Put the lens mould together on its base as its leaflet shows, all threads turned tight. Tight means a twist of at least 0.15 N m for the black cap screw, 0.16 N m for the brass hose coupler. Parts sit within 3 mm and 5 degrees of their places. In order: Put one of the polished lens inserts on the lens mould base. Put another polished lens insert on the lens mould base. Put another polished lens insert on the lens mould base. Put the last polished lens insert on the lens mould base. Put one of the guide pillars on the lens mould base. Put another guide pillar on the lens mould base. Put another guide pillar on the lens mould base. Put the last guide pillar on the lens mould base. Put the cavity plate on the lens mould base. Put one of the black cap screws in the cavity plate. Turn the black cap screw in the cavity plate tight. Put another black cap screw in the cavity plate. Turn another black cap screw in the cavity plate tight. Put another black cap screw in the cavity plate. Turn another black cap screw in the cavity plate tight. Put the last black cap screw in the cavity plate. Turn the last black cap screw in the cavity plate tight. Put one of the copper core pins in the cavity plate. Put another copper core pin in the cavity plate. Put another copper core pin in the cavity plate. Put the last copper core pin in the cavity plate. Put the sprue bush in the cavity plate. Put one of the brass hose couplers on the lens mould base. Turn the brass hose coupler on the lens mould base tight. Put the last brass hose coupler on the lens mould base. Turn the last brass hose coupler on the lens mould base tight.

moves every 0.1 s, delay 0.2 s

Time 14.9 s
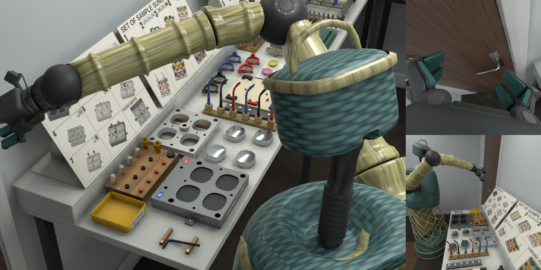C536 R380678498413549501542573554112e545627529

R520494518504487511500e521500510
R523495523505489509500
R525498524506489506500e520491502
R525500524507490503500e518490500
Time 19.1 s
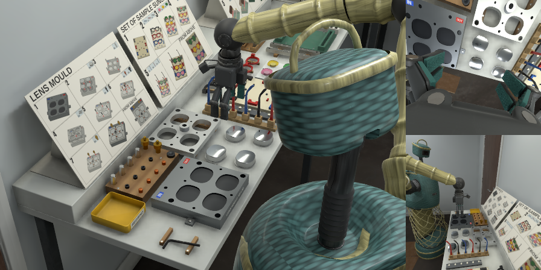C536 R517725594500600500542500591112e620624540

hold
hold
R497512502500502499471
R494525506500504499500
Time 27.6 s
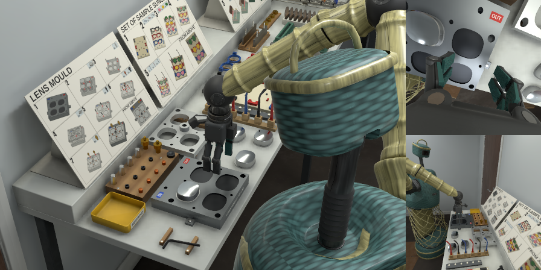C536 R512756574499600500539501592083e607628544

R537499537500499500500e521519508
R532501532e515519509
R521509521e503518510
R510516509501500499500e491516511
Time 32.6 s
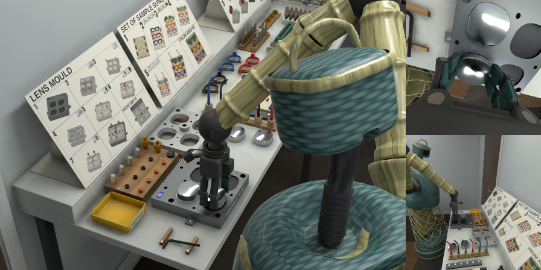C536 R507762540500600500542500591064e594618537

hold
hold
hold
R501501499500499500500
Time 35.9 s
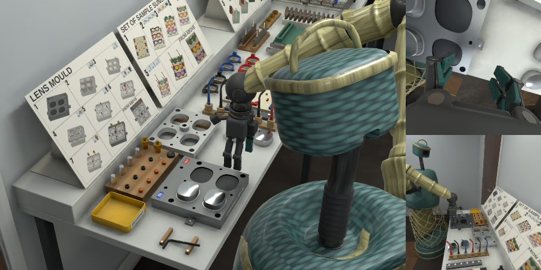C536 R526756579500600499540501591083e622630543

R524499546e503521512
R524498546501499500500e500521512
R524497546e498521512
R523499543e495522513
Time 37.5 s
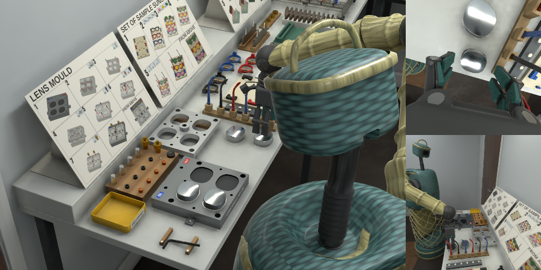C536 R548760623499600500540500592083e632646550

R499519499
R500516498
R501514498e490517510
R501509498501500500500
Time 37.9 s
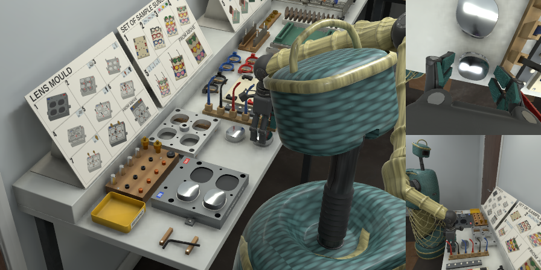C536 R548769623500600500546500589083e628648552

R500503499
hold
R500499499500500500460
R500499499500500500460
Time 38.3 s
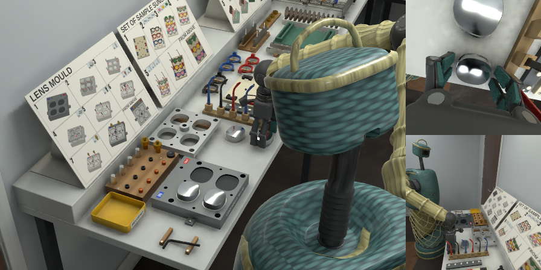C536 R548772623500600500546500589083e628650553

R500500499500500500460
R500500499500500500460
R500500498500500500490
R500500498500500500490
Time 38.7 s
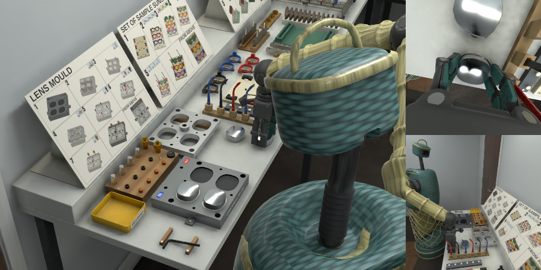C536 R548772623500600500546500589064e628650553

R500500498500500500490
hold
hold
R500500499
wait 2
R500484499
R499468497
R495457490e498488495
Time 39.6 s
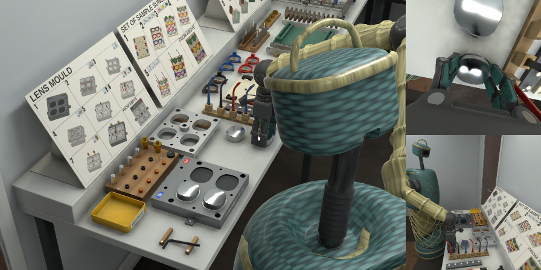C536 R548772623500600500546500589064e628650553

R490457479e497487494
R483472466500499500500
R478488456
R475497451500499500500
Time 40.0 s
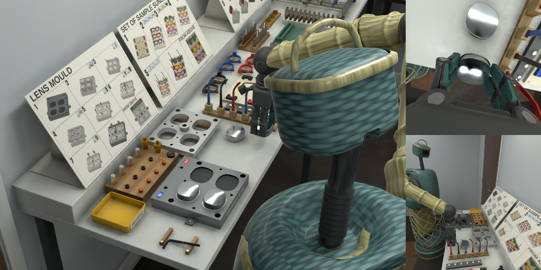C536 R546758619500600500546500589064e631643549

R474497450500499500500e479492501
R475498449500499500500e479494502
R475499450500498500500e477494502
R475499450
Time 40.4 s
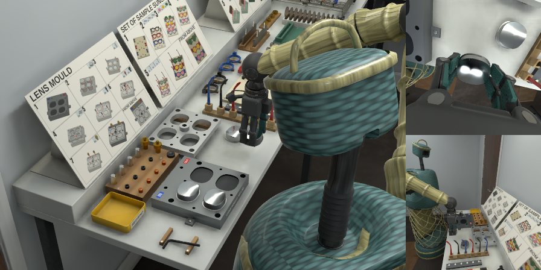C536 R536755599500600501545499589064e628635545

R475498450499499500500
R476497451499499500500e471494501
R477499454e472496502
R481503462500499500500e473500504
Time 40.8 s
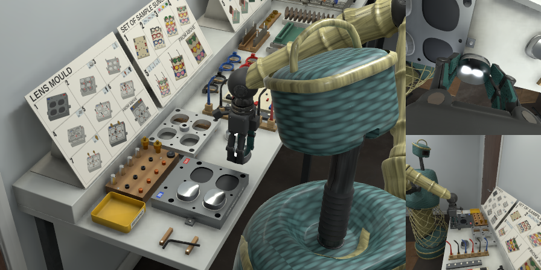C536 R525755579500600501543499590064e620628542

R486506471e476504506
R492512483e480510509
R498515493e484514511
R500511498e489513510
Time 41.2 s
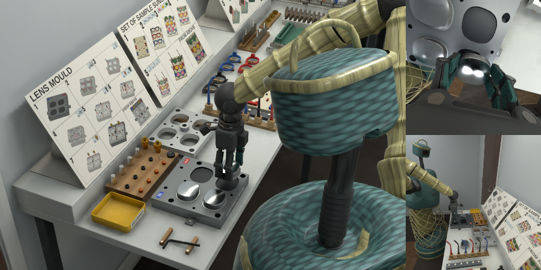C536 R517757562501600501542499591064e611624541

Re493510508
hold
hold
hold
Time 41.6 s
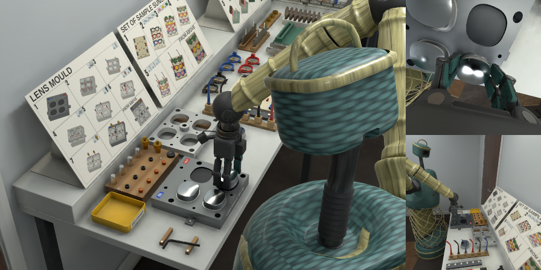C536 R516762561500600500542500591064e609625542

hold
R501501498500499500500
R501504498
R501507499500499501500
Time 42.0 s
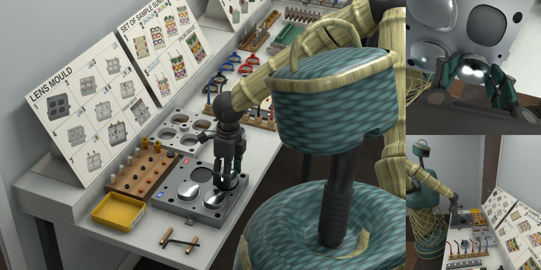C536 R516762561500600500542500591064e609625542

R501507499
hold
hold
hold
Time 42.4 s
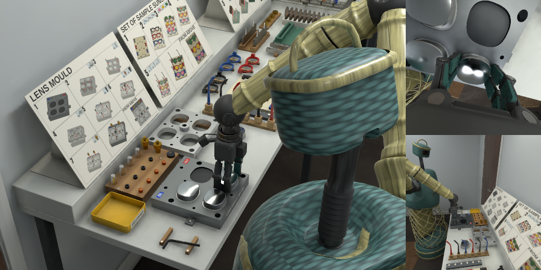C536 R517765561500600500541500591064e608627543

R500502499500500500511
hold
hold
hold
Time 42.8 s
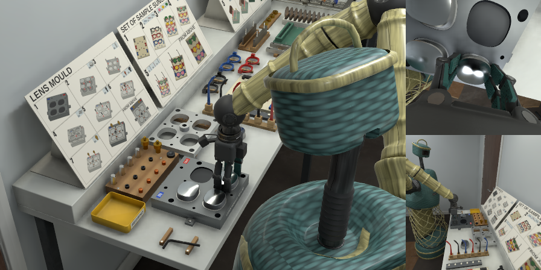C536 R517765561500600500541500591065e608627543

R501500498
hold
hold
hold
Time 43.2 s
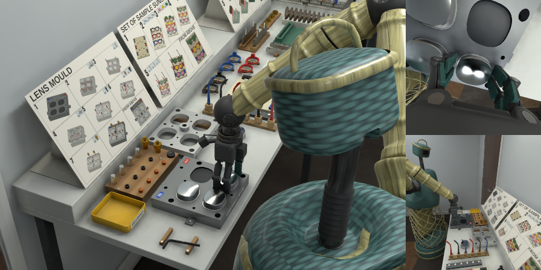C536 R517765561500600500541500591076e608627543

R501486503
R501475509500501500500
R503479525500503500500
R506491542500505499507e504519512
R508498551500505499500e502525516
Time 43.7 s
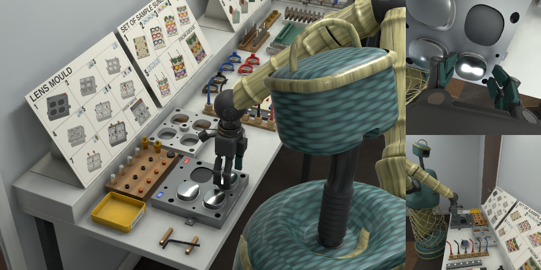C536 R517760563499600500541500591076e611625542

R508499552500505500500e499524516
R508497550501505500500e495523515
R507497550501505500500e492523515
R507498551501505500500e489524515
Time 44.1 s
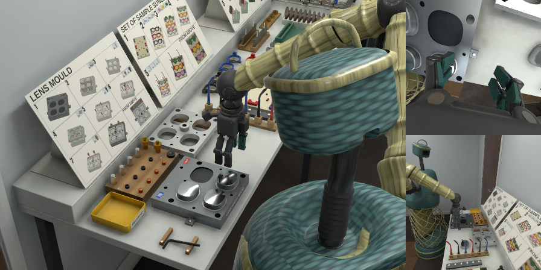C536 R520757583500600499547501588083e615630545

R507498552501505500500e487524515
R508498551501505500500e484526516
R507498549501505500500e482526516
R506500545501505500500e480527516
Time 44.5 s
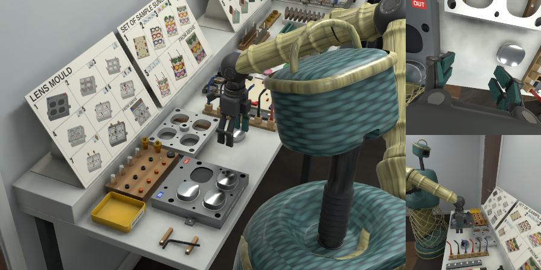C536 R522756606500600499554501584083e615637549

R505503539501505500500e479527515
R503510524
R501515510
R500512501
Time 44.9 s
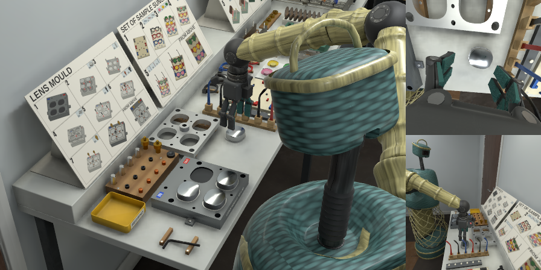C536 R525756626500600499560501580083e611645553

hold
hold
hold
hold
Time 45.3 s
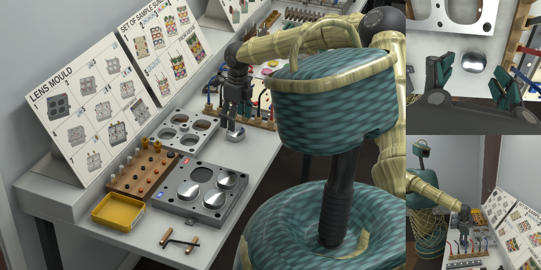C536 R525760629500600499561501580083e609648555

R500509499501496500500
R501518500501493500500
R501522500500495500500
R500520499500497500500
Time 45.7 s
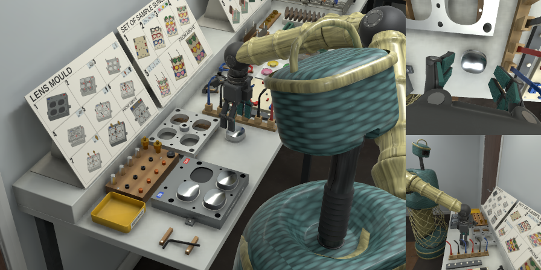C536 R525761629500600500559500581083e609648555

R500517498e488522509
R500514498
R501508499
R500502499
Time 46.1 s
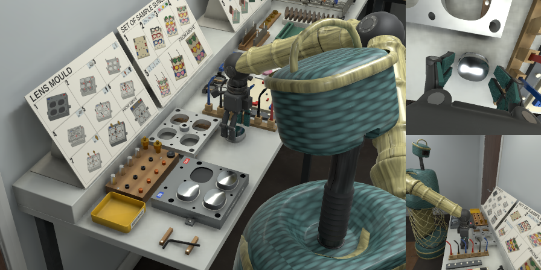C536 R525770629500600500554500584083e608653557

hold
R500499499501500500460
R500500499500500500460
R501500499500500500460
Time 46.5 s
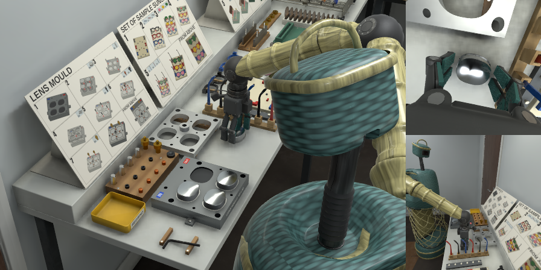C536 R525772629500600500554500584083e608654557

R501500499500500500460
R501500499500500500490
R500500499500500500490
R500500499500500500490
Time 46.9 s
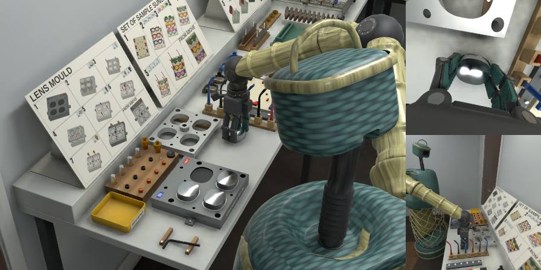C536 R525772629500600500554500584064e608654557

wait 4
R501485499
R500470497
R496458491e496489496
R491457481501499500500e495488496
R485471468500498500500e492487495
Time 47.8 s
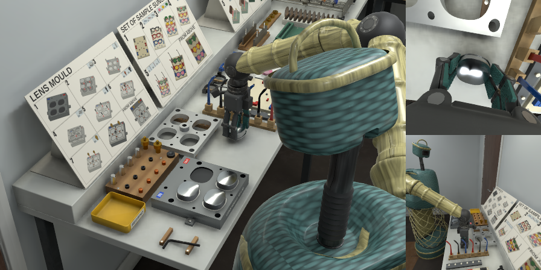C536 R526767629500600500554500584064e609651556

R480487457500497499500e487491497
R478496452500497499500e483493498
R478497452500497500500
R478497451500497500500
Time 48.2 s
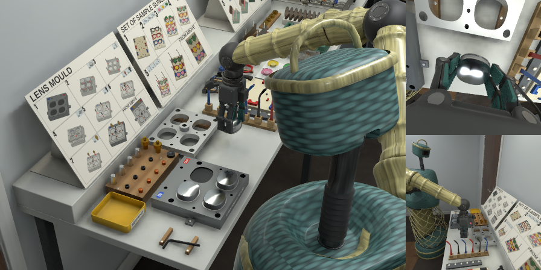C536 R520755616500600501552499586064e610642552

R478498451499496500500
R477498451499496500500e479498500
R477499452500497500500e479499500
R479499453500497500500
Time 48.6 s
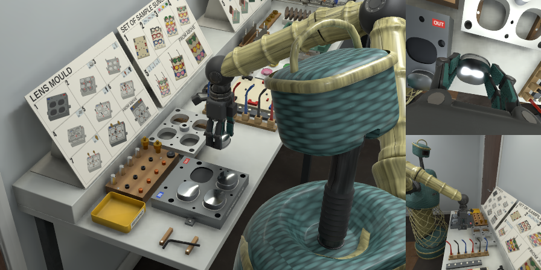C536 R510755596500600501547499588064e605634548

R480498456500497501500
R484501464499497500500
R488506473499498500500
R494513485
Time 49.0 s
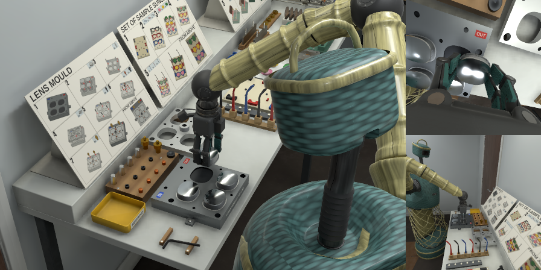C536 R501756577500600501543499590064e599629545

R499516494e488518511
R500510498
hold
hold
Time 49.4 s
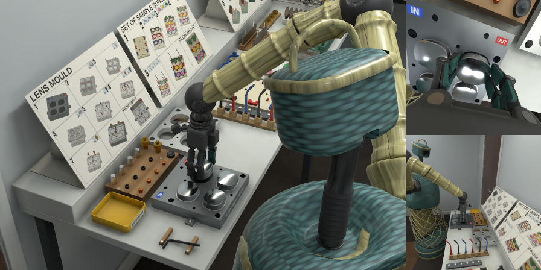C536 R498761569500600500542500591064e593629545

hold
R501498499
hold
hold
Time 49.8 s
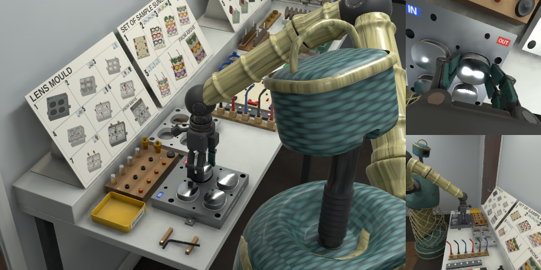C536 R498762569500600500542500591064e593630545

hold
R500501499501499500500
R500504500501498500500
R500506499500498500500
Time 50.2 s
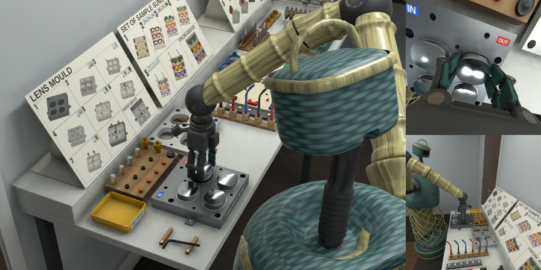C536 R498762569500600500542500591064e593630545

R501505499
R501503499
hold
hold
